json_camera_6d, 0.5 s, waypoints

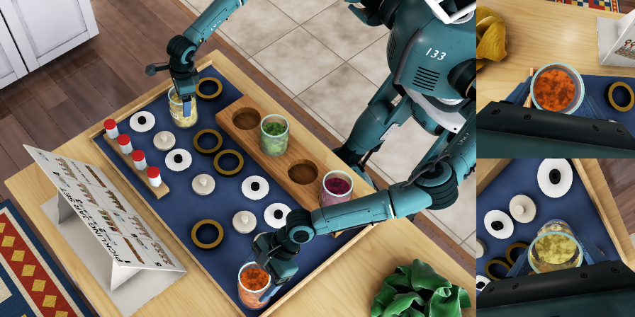R -160 -166 1793, -6 57 82, -31 -79 53, 81. L 39 295 1484, -47 70 54, -51 -71 48, 81. Base. Camera 1497, -2 -55 -84
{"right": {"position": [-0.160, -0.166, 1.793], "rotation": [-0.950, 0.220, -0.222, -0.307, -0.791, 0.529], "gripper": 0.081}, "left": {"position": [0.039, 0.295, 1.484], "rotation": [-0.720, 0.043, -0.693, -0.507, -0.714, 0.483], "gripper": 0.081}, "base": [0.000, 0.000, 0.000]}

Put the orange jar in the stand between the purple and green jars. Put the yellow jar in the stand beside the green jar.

{"right": {"position": [-0.121, -0.190, 1.741], "rotation": [-0.945, 0.232, -0.229, -0.321, -0.789, 0.524], "gripper": 0.069}, "left": {"position": [0.062, 0.222, 1.479], "rotation": [-0.720, 0.043, -0.693, -0.507, -0.714, 0.483], "gripper": 0.069}, "base": [0.000, 0.000, 0.000]}
